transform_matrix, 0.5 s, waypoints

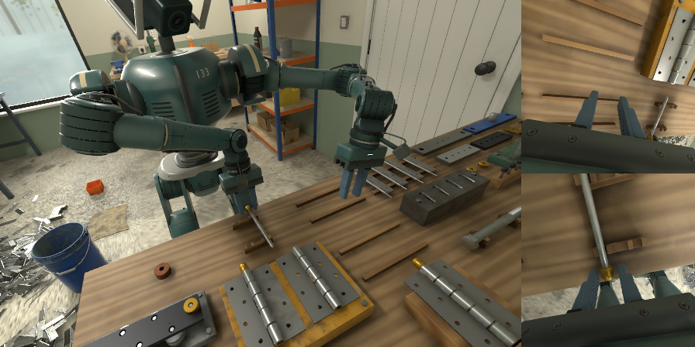R 296 73 25, 15 0 -99, 1 -100 0, 31. L 467 289 111, 9 -25 -96, -1 -97 25, 32. Base. Camera 820 -66 509, -77 28 -57, 41 91 -10
right matrix: 0.989 0.014 0.150 0.296 0.014 -1.000 0.002 0.073 0.150 0.000 -0.989 0.025; gripper: 0.031
left matrix: 0.996 -0.007 0.090 0.467 0.016 -0.968 -0.252 0.289 0.089 0.252 -0.964 0.111; gripper: 0.032
base: 0.000 0.000 0.000

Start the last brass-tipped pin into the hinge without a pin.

right matrix: 0.989 0.014 0.149 0.296 0.014 -1.000 0.003 0.073 0.149 -0.001 -0.989 0.018; gripper: 0.000
